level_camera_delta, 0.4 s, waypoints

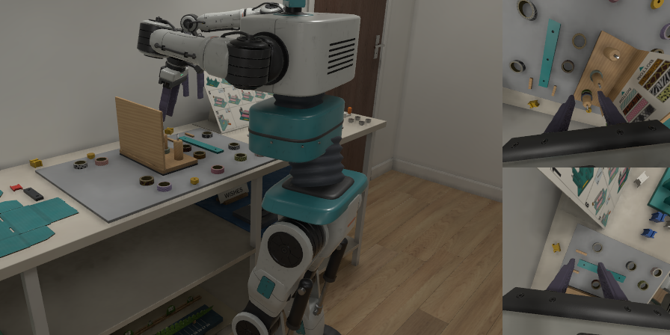R -215 381 1667, 0 100 0, 87 0 -49, 56. L -286 407 1466, -26 96 6, -23 0 -97, 57. Base. Camera 1359, 1 38 93, 100 -2 0

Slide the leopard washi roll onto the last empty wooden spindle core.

R500500500 L598528474499452473500 B500500500
